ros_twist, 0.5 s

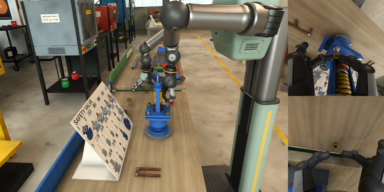R 469 -472 809, 1 -14 -99, 99 12 0, 27, tips 0 -23 129, 23 102 129, 0 21 131, -23 101 131. L 406 35 943, 13 4 -99, -31 95 -1, 11, tips 0 16 129, 23 -78 145, 0 -13 130, -23 -78 145. Base. Camera 586 1059 1434, -6 -91 -40, -100 8 -4

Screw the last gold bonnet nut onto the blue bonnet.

right_twist: {linear: {x: 0.000, y: 0.000, z: 0.000}, angular: {x: 0.00, y: 0.00, z: 0.00}}
right_gripper: {position: 0.027}
right_thumb: {thumb_x: 0.000, thumb_y: 0.000, thumb_z: 0.000}
right_index: {index_x: 0.000, index_y: 0.000, index_z: 0.000}
right_middle: {middle_x: 0.000, middle_y: 0.000, middle_z: 0.000}
right_ring: {ring_x: 0.000, ring_y: 0.000, ring_z: 0.000}
left_twist: {linear: {x: -0.001, y: -0.002, z: -0.021}, angular: {x: 0.00, y: 0.00, z: 0.00}}
left_gripper: {position: 0.000}
left_thumb: {thumb_x: 0.000, thumb_y: 0.000, thumb_z: 0.000}
left_index: {index_x: 0.000, index_y: 0.000, index_z: 0.000}
left_middle: {middle_x: 0.000, middle_y: 0.000, middle_z: 0.000}
left_ring: {ring_x: 0.000, ring_y: 0.000, ring_z: 0.000}
cmd_vel: {linear: {x: 0.000, y: 0.000}, angular: {z: 0.000}}
